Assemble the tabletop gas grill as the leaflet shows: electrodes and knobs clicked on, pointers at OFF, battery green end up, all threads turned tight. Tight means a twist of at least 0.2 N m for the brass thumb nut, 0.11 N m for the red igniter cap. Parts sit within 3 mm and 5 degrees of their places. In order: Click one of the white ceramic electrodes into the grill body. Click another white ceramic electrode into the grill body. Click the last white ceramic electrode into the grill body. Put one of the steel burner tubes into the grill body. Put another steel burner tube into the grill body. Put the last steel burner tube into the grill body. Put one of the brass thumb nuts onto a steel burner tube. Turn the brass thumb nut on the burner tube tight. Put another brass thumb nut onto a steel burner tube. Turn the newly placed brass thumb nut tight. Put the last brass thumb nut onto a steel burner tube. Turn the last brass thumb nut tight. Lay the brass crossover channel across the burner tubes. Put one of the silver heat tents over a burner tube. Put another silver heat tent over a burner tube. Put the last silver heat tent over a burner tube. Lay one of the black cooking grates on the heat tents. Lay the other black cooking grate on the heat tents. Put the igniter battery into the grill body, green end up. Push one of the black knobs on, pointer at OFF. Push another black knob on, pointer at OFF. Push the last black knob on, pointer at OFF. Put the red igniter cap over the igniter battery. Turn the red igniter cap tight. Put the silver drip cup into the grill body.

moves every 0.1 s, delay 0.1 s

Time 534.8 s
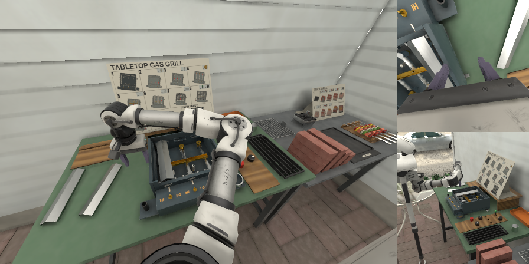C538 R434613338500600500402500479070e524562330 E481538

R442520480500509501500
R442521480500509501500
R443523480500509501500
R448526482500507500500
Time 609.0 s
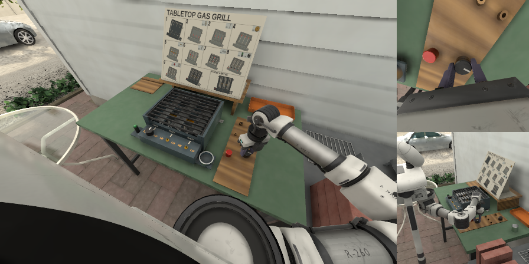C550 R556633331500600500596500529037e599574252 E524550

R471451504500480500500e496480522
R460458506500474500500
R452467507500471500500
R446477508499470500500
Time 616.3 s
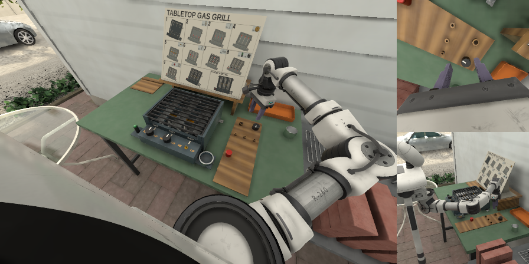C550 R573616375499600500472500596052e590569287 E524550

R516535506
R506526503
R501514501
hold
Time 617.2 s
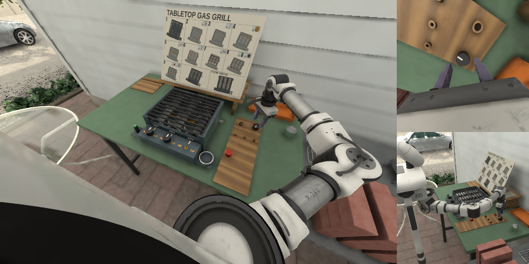C550 R581632378500600500472500596052e590577288 E524550

R500518500
R500523500
R500522500
R500513500
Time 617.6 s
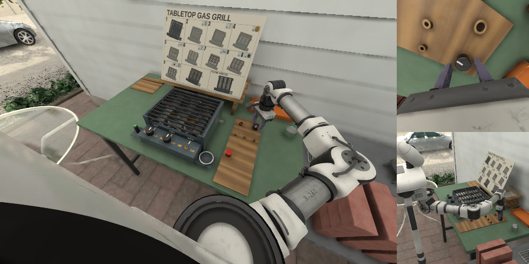C550 R581639378500600500472500596052e590580288 E524550

hold
hold
R500500500500500500460
R500500500500500500460
R500500500500500500460
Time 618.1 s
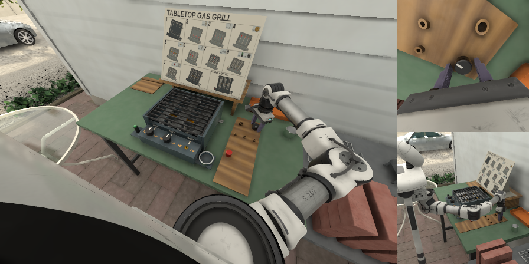C550 R581641378500600500472500596052e590581288 E524550

R500500500500500500460
R500500500500500500490
R500500500500500500490
R500500500500500500490
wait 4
R499490500
R496479498500501500500
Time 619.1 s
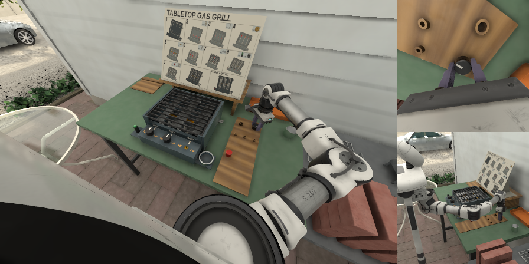C550 R581641378500600500472500596037e590581288 E524550

R484469492500506500500
R470465487500514500500
R459467482500526500500e503486493
R453471479500537500500e503489492
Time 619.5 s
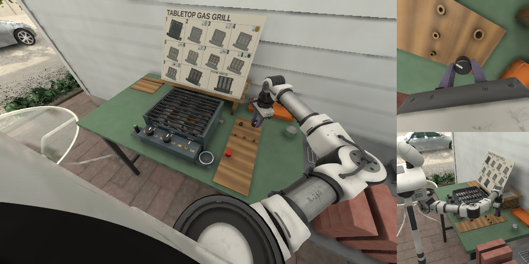C550 R575630375500600500481500598037e591576286 E524550

R453477477499544501500
R453480478500547501500
R453483479500548501500
R452484479500548501500
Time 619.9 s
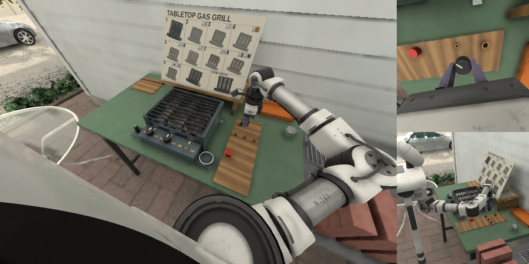C550 R556620366500600500539500592037e592571284 E524550

R452484478500548501500
R452484478500548501500
R453484478500548501500
R453485479499548501500
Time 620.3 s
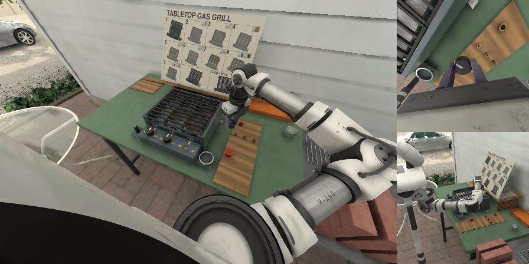C550 R536613356500600500589500546037e591564285 E524550

R453485479499548500500
R452486479500548500500
R452488478500549500500
R452491477500548501500e483480516
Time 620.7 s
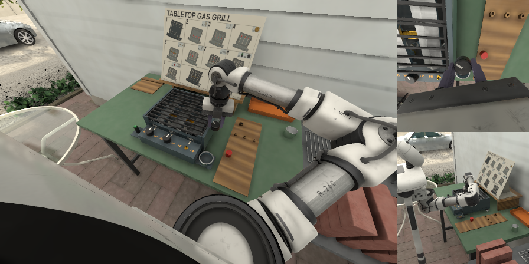C550 R516607347501600500598499479037e586553289 E524550

R450497477500547501500e482490522
R451505478500544501500e481503529
R458517481500534500500e482507529
R469528485499523501500
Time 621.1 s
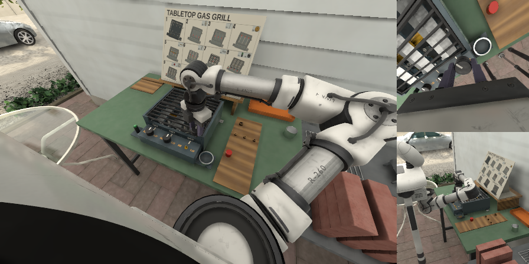C550 R496605337500600500563500423037e578547298 E524550

R482530491499512501500
R492525496500506501500
R498514499
hold
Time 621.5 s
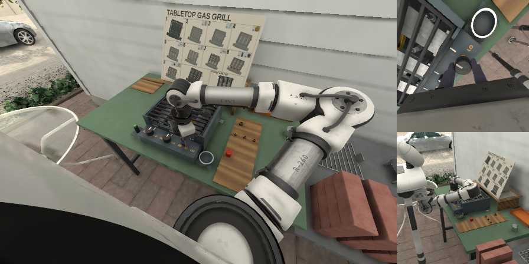C550 R487616333500600499544499410037e573550305 E524550

hold
hold
hold
R501505501
R501509502500499499500
